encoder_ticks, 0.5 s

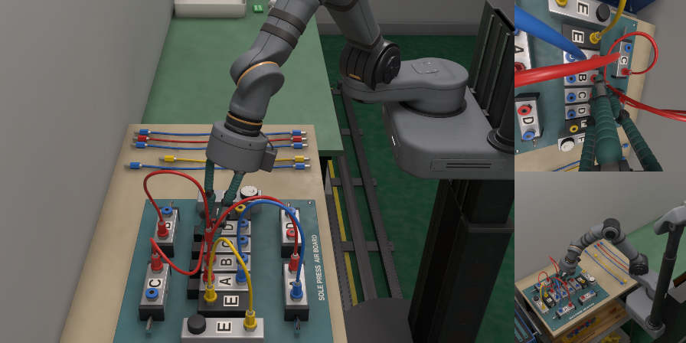R joints -9 -38 27 109 -6 24 -100, 533 366 114, 27 29 -92, 57 72 39, 17. Torso joints 863. Base. Camera 453 1197 853, 0 -81 -59, -100 0 1
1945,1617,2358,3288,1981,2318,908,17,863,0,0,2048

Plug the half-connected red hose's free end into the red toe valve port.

1940,1620,2385,3303,1974,2274,941,0,863,0,0,2048
